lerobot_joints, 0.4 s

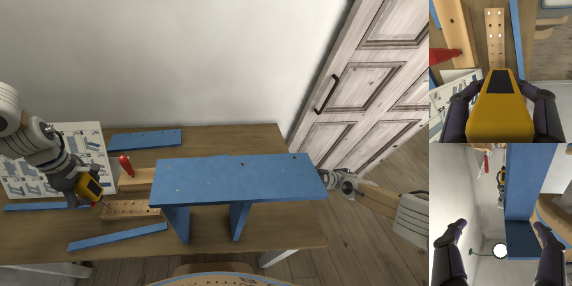R joints 38 34 -75 34 8 104 -34, 374 -233 203, -3 96 28, -100 -3 0, 123, tips 0 -70 146, 0 69 146. L joints 108 53 -120 116 -71 2 151, 338 350 196, 0 0 -100, -100 -1 0, 35, tips 0 26 145, 0 -26 146. Torso joints 607. Base. Camera 95 -3 675, 66 -2 -75, -4 -100 0
{"right_j1.pos": 38.0, "right_j2.pos": 34.3, "right_j3.pos": -74.8, "right_j4.pos": 33.6, "right_j5.pos": 7.7, "right_j6.pos": 104.3, "right_j7.pos": -34.3, "right_grip.pos": 98, "right_thumb_x.pos": 0.0, "right_thumb_y.pos": -70.5, "right_thumb_z.pos": 145.7, "right_index_x.pos": 0.0, "right_index_y.pos": 69.5, "right_index_z.pos": 146.2, "left_j1.pos": 107.6, "left_j2.pos": 53.0, "left_j3.pos": -119.8, "left_j4.pos": 115.9, "left_j5.pos": -71.0, "left_j6.pos": 2.5, "left_j7.pos": 151.0, "left_grip.pos": 27, "left_thumb_x.pos": 0.0, "left_thumb_y.pos": 25.7, "left_thumb_z.pos": 145.3, "left_index_x.pos": 0.0, "left_index_y.pos": -25.5, "left_index_z.pos": 146.0, "t1.pos": 607.2, "forward.pos": 0.0, "left.pos": 0.0, "turn_left.pos": 0.0}

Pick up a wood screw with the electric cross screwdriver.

{"right_j1.pos": 38.0, "right_j2.pos": 34.3, "right_j3.pos": -74.8, "right_j4.pos": 33.5, "right_j5.pos": 7.7, "right_j6.pos": 104.3, "right_j7.pos": -34.3, "right_grip.pos": 98, "right_thumb_x.pos": 0.0, "right_thumb_y.pos": -71.2, "right_thumb_z.pos": 145.6, "right_index_x.pos": 0.0, "right_index_y.pos": 69.5, "right_index_z.pos": 146.1, "left_j1.pos": 106.1, "left_j2.pos": 54.9, "left_j3.pos": -120.1, "left_j4.pos": 116.0, "left_j5.pos": -69.3, "left_j6.pos": 0.7, "left_j7.pos": 149.3, "left_grip.pos": 16, "left_thumb_x.pos": 0.0, "left_thumb_y.pos": -12.6, "left_thumb_z.pos": 125.6, "left_index_x.pos": 0.0, "left_index_y.pos": 25.6, "left_index_z.pos": 113.1, "t1.pos": 607.3, "forward.pos": 0.1, "left.pos": 0.0, "turn_left.pos": 0.0}
